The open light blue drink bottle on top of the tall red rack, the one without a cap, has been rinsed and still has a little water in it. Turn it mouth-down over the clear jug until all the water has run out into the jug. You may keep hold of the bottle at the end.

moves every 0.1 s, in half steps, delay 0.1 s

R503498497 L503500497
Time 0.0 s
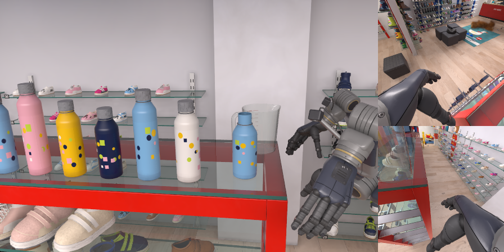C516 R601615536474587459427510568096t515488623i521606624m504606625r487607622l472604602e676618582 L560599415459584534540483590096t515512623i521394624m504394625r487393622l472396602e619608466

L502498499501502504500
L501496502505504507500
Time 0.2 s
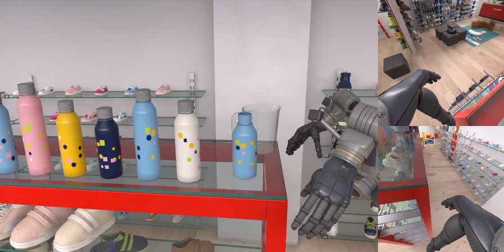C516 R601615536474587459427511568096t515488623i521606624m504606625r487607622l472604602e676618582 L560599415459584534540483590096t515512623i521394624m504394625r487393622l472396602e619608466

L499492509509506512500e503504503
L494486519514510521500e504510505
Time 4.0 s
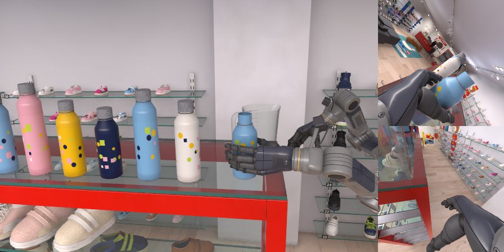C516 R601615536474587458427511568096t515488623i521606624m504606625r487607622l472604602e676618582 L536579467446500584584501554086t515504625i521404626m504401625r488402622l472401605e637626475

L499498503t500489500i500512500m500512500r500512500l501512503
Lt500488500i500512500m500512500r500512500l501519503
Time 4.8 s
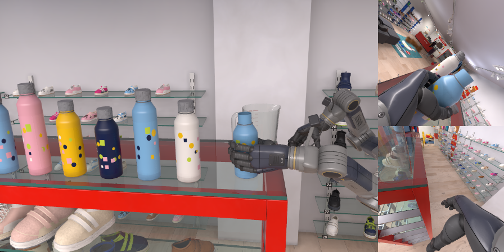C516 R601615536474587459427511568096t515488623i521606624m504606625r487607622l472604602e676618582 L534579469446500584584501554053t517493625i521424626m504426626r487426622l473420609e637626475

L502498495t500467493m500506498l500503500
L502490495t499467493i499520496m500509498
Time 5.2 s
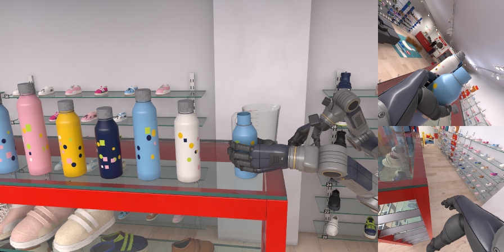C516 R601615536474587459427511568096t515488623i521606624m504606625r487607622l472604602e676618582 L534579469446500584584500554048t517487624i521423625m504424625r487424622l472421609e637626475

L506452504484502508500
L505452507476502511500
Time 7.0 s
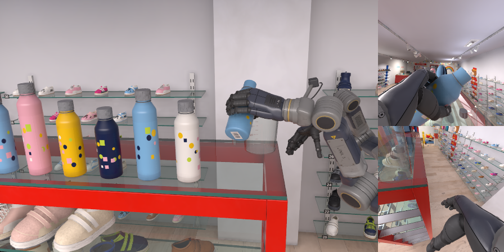C516 R601615536474587459427511568096t515488623i521606624m504606625r487607622l472604602e676618582 L536558482445546570575564517048t516488624i520424625m503424625r487424622l472421609e620618468

L503498497
L504498499498500501500
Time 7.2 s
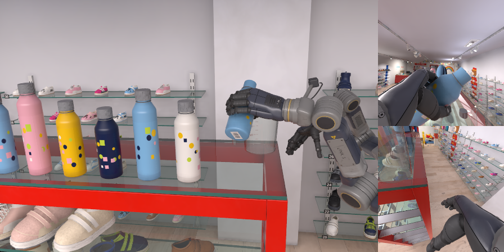C516 R601615536474587459427511568096t515488623i521606624m504606625r487607622l472604602e676618582 L536558482445546570575564517048t516488624i520424625m503424625r487424622l472421609e620618468

L507496502495500504500
L511492507489500506500
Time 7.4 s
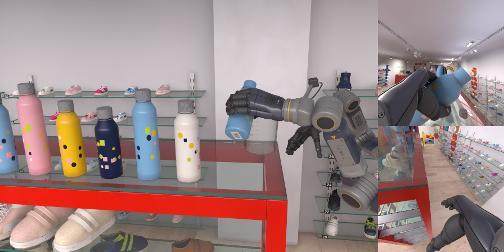C516 R601615536474587459427511568096t515488623i521606624m504606625r487607622l472604602e676618582 L536558482445546570575564517048t516488624i520424625m503424625r487424622l472421609e620618468

L515488518483502511500e503496501
L518484525476502515500
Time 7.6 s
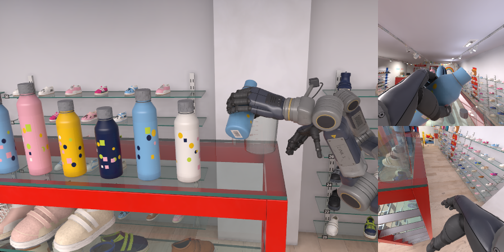C516 R601615536474587459427511568096t515488623i521606624m504606625r487607622l472604602e676618582 L536558483444547568573567514048t516488624i520424625m503424625r487424622l472421609e620618468

L520484525473502518500
L518484521471504521500
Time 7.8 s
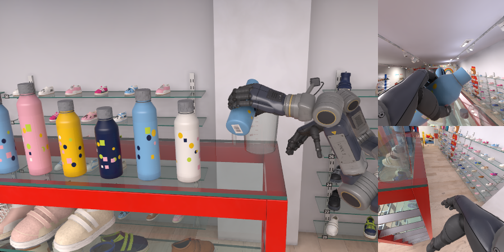C516 R601615536474587459427511568096t515488623i521606624m504606625r487607622l472604602e676618582 L538556486441550564569572507048t516488624i520424625m503424625r487424622l472421609e620618468

L516486515471504521500
L515486512471502521500
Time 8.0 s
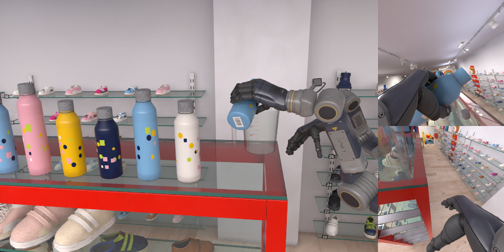C516 R601615536474587458427511568096t515488623i521606624m504606625r487607622l472604602e676618582 L540554490437553558562578496048t516488624i520424625m503424625r487424622l472421609e619618467

L512488510471502519500
L509488507470500517500
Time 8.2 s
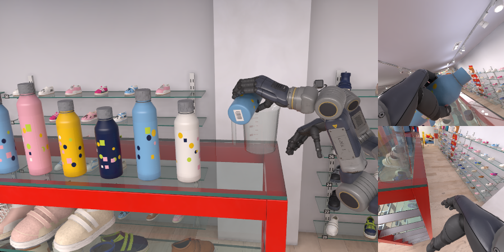C516 R601615536474587459427511568096t515488623i521606624m504606625r487607622l472604602e676618582 L541553491434553553557581489048t516488624i520424625m503424625r487424622l472421609e618618467

L508490505472500517500
L508492504476502515500
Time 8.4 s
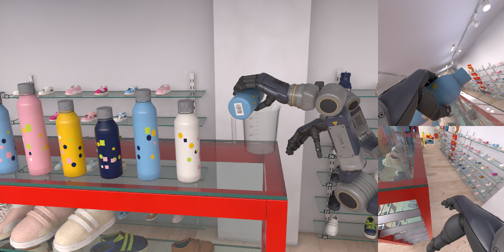C516 R601615536474587459427511568096t515488623i521606624m504606625r487607622l472604602e676618582 L541552492431555547552583479048t516488624i520424625m503424625r487424622l472421609e617618466

L505494502478502515500
L504492501478500515500t502466493m501510498
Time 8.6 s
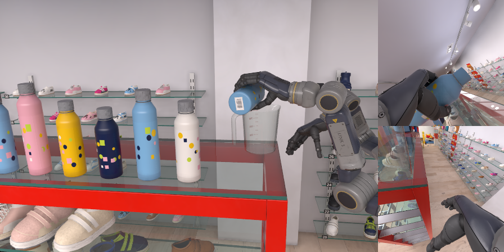C516 R601615536474587459427511568096t515488623i521606624m504606625r487607622l472604602e676618582 L542552493428555542547583471048t516488624i520424625m503424625r487424622l472421609e616617465

L504492501478500515500e494494496
L504494501479502512500
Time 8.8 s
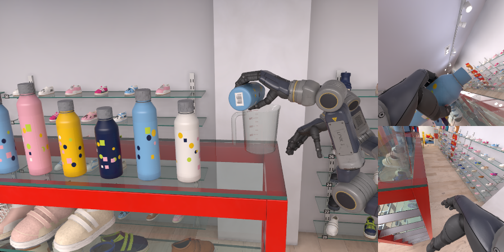C516 R601615536474587459427511568096t515488623i521606624m504606625r487607622l472604602e676618582 L542551493425554537542583463048t516488624i520424625m504424625r487424622l472421609e614617464

L505494502479502512500
L505492502479502514500
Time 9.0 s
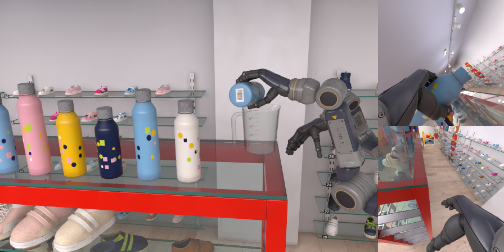C516 R601615536474587459427511568096t515488623i521606624m504606625r487607622l472604602e676618582 L542550493422553532537581454048t518488624i520424625m504425625r487424622l472422609e613616463

L505492502479502514500
L506492504479502514500
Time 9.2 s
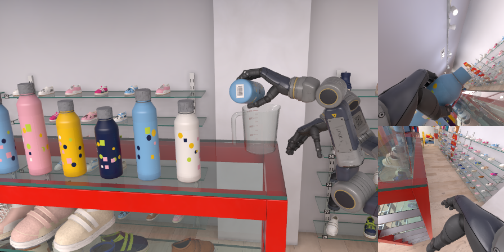C516 R601615536474587459427511568096t515488623i521606624m504606625r487607622l472604602e676618582 L542550494420552529533579449048t518488624i520424625m504425625r487424622l472422609e613616463

L506490506479502514500
L506490506479504514500
